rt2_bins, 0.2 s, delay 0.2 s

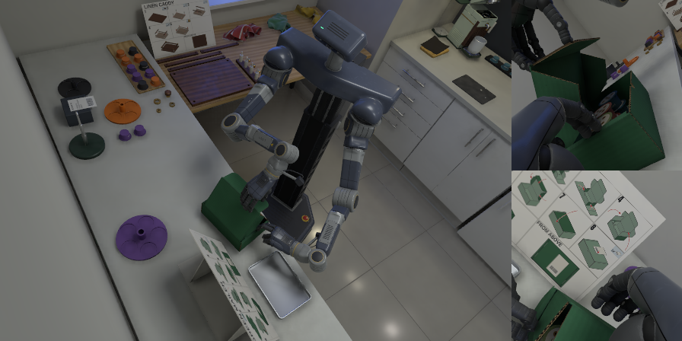R 543 80 205, 3 0 -100, 99 -14 3, 55, tips 15 12 124, 21 82 125, 4 82 125, -13 82 121, -28 84 109. L 548 168 63, 3 -58 -82, -2 81 -58, 74, tips 15 -2 124, 23 -91 125, 6 -91 125, -10 -40 66, -21 -39 59. Base. Camera 1215 357 1334, -56 -26 -79, -60 78 16

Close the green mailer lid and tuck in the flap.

0 125 128 114 124 101 128 106 128 128 128 128 128 128 128 128 128 128 128 128 128 128 128 128 128 128 128 128 128 100 128 128 128 129 128 128 128 128 128 128 128 128 128 128 128 128 128 128
